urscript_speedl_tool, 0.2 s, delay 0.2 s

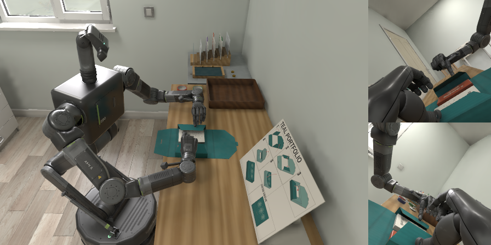R 17 823 923, 3 59 81, 1 -81 59, 41, tips 16 8 124, 15 84 125, 6 44 75, -10 40 66, -21 39 60. L 71 839 1093, -2 64 -77, 1 77 64, 44, tips 15 -18 125, 21 -77 125, 4 -77 125, -13 -78 121, -27 -80 110. Base. Camera 907, 1 61 80, 100 -1 0

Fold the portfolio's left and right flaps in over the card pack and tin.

speedl(in_tool([-0.001, -0.001, 0.020, 0.00, 0.00, 0.00]), a=5) # right
rq_move(147) # right
set_thumb([-0.001, -0.003, 0.005]) # right
set_index([0.000, 0.000, 0.000]) # right
set_middle([0.000, 0.000, 0.000]) # right
set_ring([0.000, 0.000, 0.000]) # right
set_little([0.000, 0.000, 0.000]) # right
speedl(in_tool([0.000, 0.000, 0.000, 0.00, 0.00, 0.00]), a=5) # left
rq_move(130) # left
set_thumb([0.000, 0.000, 0.000]) # left
set_index([0.000, 0.000, 0.000]) # left
set_middle([0.000, 0.000, 0.000]) # left
set_ring([0.000, 0.000, 0.000]) # left
set_little([0.000, 0.000, 0.000]) # left
set_base([0.000, 0.000, 0.00])
